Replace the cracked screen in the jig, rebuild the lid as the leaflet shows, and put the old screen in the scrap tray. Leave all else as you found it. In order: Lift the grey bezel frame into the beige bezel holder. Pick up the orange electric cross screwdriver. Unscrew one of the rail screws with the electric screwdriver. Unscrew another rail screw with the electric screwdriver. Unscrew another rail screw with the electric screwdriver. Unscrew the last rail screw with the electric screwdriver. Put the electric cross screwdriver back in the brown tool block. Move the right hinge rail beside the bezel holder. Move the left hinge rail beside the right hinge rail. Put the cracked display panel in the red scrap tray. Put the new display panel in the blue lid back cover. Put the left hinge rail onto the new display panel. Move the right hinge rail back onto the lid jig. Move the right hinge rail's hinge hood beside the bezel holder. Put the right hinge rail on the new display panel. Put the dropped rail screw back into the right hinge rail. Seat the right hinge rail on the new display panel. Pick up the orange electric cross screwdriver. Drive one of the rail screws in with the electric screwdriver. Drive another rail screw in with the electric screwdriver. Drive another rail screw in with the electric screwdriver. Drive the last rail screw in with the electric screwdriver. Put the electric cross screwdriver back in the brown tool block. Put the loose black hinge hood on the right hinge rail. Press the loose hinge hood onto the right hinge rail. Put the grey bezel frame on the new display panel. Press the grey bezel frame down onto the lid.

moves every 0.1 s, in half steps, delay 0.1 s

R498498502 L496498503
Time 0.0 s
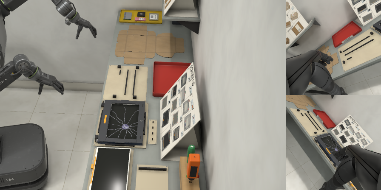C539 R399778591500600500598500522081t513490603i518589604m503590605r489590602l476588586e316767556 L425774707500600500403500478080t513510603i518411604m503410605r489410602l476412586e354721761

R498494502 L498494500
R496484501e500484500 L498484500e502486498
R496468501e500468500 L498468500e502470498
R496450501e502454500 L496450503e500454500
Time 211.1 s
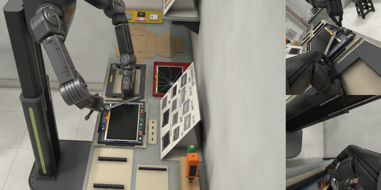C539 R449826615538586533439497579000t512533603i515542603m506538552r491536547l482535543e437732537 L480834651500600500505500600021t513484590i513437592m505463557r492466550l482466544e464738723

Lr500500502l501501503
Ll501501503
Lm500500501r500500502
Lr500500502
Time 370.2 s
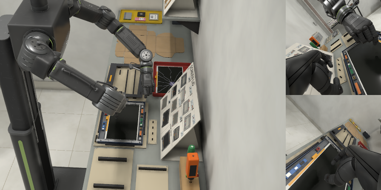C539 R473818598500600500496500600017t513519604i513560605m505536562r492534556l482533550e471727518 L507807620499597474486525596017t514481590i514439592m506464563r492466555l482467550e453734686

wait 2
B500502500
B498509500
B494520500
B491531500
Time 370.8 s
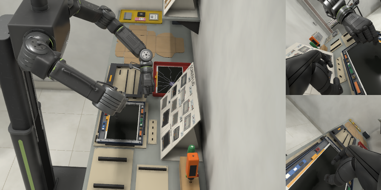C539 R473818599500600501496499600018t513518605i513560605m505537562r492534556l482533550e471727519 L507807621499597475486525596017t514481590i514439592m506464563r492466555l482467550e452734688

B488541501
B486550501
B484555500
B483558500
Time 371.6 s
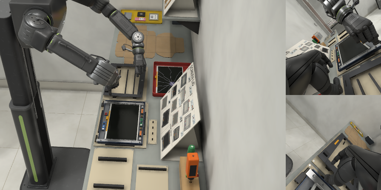C539 R462818644500600500495500600018t513518605i513560605m505537562r492534556l482533550e461727561 L496807666499597474486526596017t514481590i514439592m506464563r492466555l482467550e442734729

B490535501
B493524501
B497512500
hold
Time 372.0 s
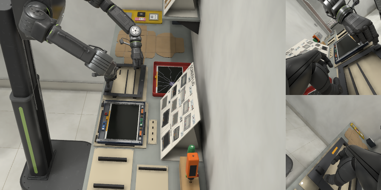C539 R458818658500600500495500600018t513518605i513560605m505537562r492534556l482533550e457727577 L493807680499596474486526596017t514481590i514439592m506464563r492466555l482467550e438734746

hold
hold
hold
hold
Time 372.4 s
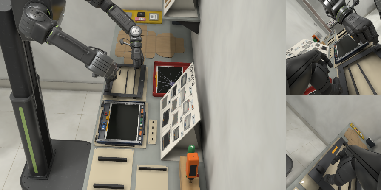C539 R459818657500600500495500600018t513518605i513560605m505537562r492534556l482533550e457727577 L493807678499597474486525596017t514481590i514439592m506464563r492466555l482467550e438734746

hold
hold
hold
R491516498500506500500t500502500
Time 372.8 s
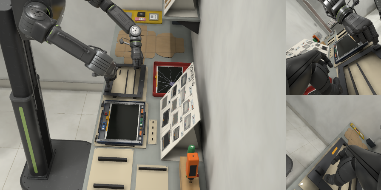C539 R458818657500600500495500600018t513518605i513560605m505537562r492534556l482533550e457727577 L493807679499597474486526596017t514481590i514439592m506464563r492466555l482467550e438734746

R486532499500512500500t500504500i500498500
R482542499500514500500t500507499i500495499m500500498r500500498l500500498
R486540499500514500500t500501500i499500500m500500501r500501500l500500499
R489534498t500505499i500496499m500500499r500500499
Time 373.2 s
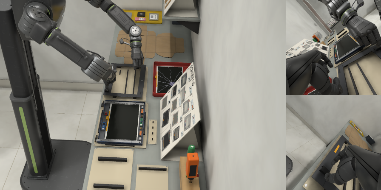C539 R456824657500600500502500600011t513523604i513557605m505537561r492534555l482533549e452735576 L493807679499597474486525596017t514481590i514439592m506464563r492466555l482467550e438734746

R494528499t500498500i500500501m500500501r500500501l500500501
hold
hold
R498502498
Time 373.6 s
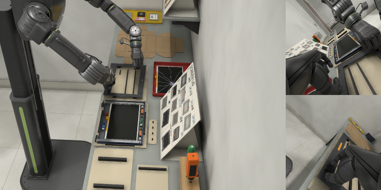C539 R456828657500600500504500600013t513522604i513558606m505536562r492534556l482533550e450737577 L493807679499597474486525596017t514481590i514439592m506464563r492466555l482467550e438734746

Rt500502501i500496500
Rt500504501i500494500
Rt500505500i500493499
R498498498t500506500i500493500
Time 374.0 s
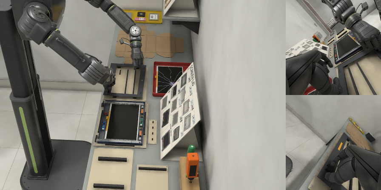C539 R456828657500600500504500600009t513524605i513553606m505537562r492534556l482533550e450737577 L493807679499597474486525596017t514481590i514439592m506464563r492466555l482467550e438734746

Rt500506500i501494500
Rt500501500i500498500
Rt500505498i501495498m500500499r500500499l500500499
Rt501506497i501494497m500500497r500500497l501500498
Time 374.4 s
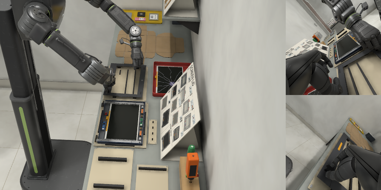C539 R456828657500600500504500600005t513526605i513550606m505537562r492534555l482533550e450737577 L493807679499597474486525596017t514481590i514439592m506464563r492466555l482467550e438734746

Rt501509498i501492498
Rm500500497l501500498
Rm500500497r500500498l500500498
Rr500500498
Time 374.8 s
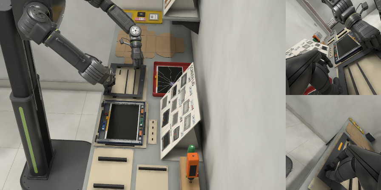C539 R456828657500600500504500600003t513527605i513549606m505537559r492534553l483533548e450737577 L493807679499597474486525596017t514481590i514439592m506464563r492466555l482467550e438734746

hold
hold
R498494498i501492497m500500499r500501499l500501499
R498486498
R498476498
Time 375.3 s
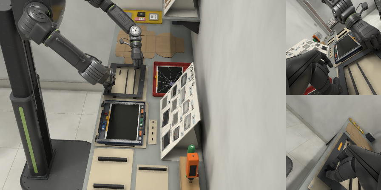C539 R456827657500600500504500600003t513527605i513549606m505537557r492534551l482533546e450737576 L493807679499597474486525596017t514481590i514439592m506464563r492466555l482467550e438734746

R498468498
R498466498
R498466498
hold
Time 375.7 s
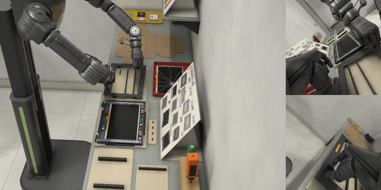C539 R456823657500600500504500600004t513527605i513549606m505537556r492534550l482534546e451736574 L493807679499597474486526596017t514481590i514439592m506464563r492466555l482467550e438734746

hold
R498496498
hold
R498498498
hold
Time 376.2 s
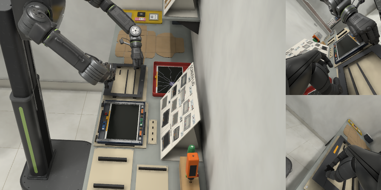C539 R456820657500600500504500600004t513527605i513549606m505537556r492534550l482534546e451735573 L493807679499597474486526596017t514481590i514439592m506464563r492466555l482467550e438734746

R496498491502506500500
R495500472502514500500
R493500451500526500500
R491500430500536498500
R491500418500544498500
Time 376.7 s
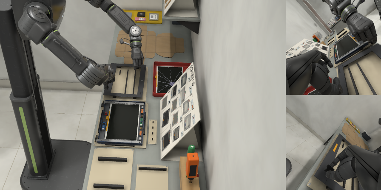C539 R456820652500600500513500599004t513527605i513549606m505537556r492534550l482534546e444738564 L493807679499597474486526596017t514481590i514439592m506464563r492466555l482467550e438734746

R491502410500546498500
R493502408500548498500
R493502408500548498500
R491502410500548498500
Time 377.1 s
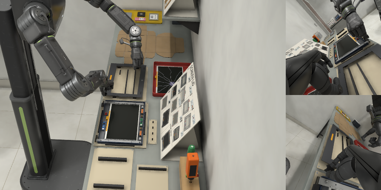C539 R455820640500600500536500593004t513527605i513549606m505537556r492534550l482534546e432742553 L493807679499597474486525596017t514481590i514439592m506464563r492466555l482467550e438734746

R491502410500548498500
R491502410500548498500
R491502410500548498500
R491502412500548498500e427488461
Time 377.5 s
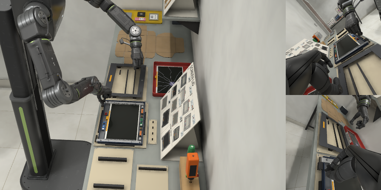C539 R454821624501600500561500579004t513527605i513549606m505537556r492534550l482534546e416743543 L493807679499597474486526596017t514481590i514439592m506464563r492466555l482467550e438734746

R490500412500548498500e432484464
R490500414500548498500e437482469
R491500412500548498500e440482473
R491502412500548498500e445482476
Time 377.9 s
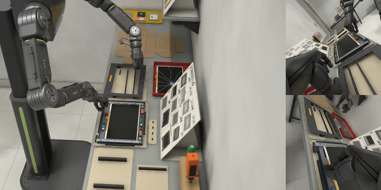C539 R452821607501600500583499556004t513527605i513549606m505537556r492534550l482534546e402739535 L493807679499597474486525596017t514481590i514439592m506464563r492466555l482467550e438734746

R491502412500548498500e449480477
R491502412500548498500e455480480
R491502412500548498500
R492500414500548498500
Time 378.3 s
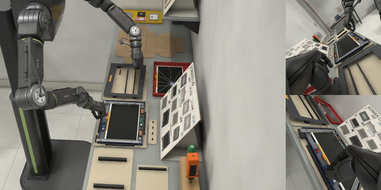C539 R452821594502600500594498534004t513527605i513549606m505537556r492534550l482534546e395737532 L493807679499597474486525596017t514481590i514439592m506464563r492466555l482467550e438734746

R491500412500548498500
R491504418500546500500
R492510424498542500500
R494520444498532500500
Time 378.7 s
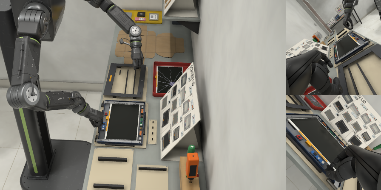C539 R450821579502600500600498507004t513527605i513549606m505537556r492534550l482534546e389733529 L493807679499597474486525596017t514481590i514439592m506464563r492466555l482467550e438734746

R496530466
R495532487
hold
R498508500
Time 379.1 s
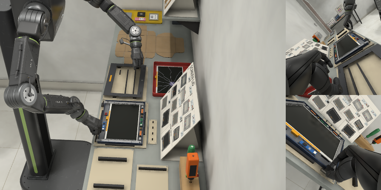C539 R450826572502600499600498493004t513527605i513549606m505537556r492534550l482534546e387734530 L493807679499597474486525596017t514481590i514439592m506464563r492466555l482467550e438734746

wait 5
R498498502
hold
hold
hold
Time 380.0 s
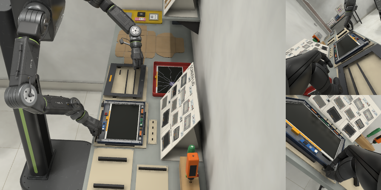C539 R450827572502600499600498493004t513527605i513549606m505537556r492534550l482534546e387735531 L493807679499597474486525596017t514481590i514439592m506464563r492466555l482467550e438734746

R500502502
hold
R500504502500498502500
R500504502
R500504502
